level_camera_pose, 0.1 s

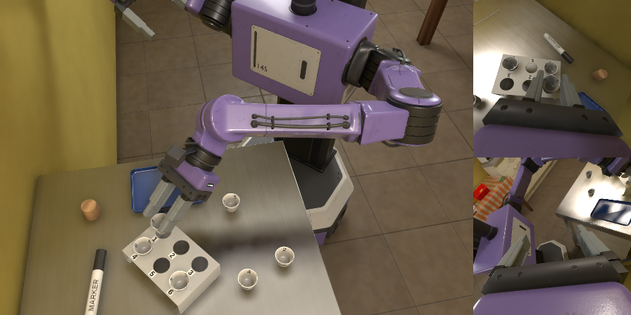R -152 502 784, 74 53 -42, -60 23 -76, 94. L -139 648 384, -55 65 -53, -69 0 72, 34. Camera 737, 0 78 63, 100 0 0
R462626446574553458440523424094 L465662346445565447431500572034

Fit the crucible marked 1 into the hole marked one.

L465663346445565447431500572028
